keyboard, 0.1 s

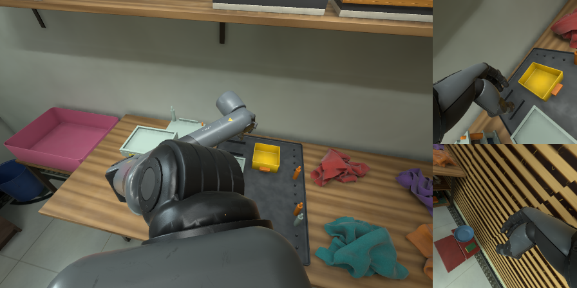R 420 414 -579, -1 100 3, 97 0 23, 28, tips 17 24 124, 25 69 125, 6 68 125, -13 41 67. L 114 568 626, -1 100 3, -56 2 -83, 37, tips 17 -20 123, 26 -74 124, 6 -73 124, -13 -40 67. Base. Head 80 45. Camera 750, 0 71 70, 100 0 0

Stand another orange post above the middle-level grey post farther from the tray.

R> x1 L> d21 f5 s9 e2 x1
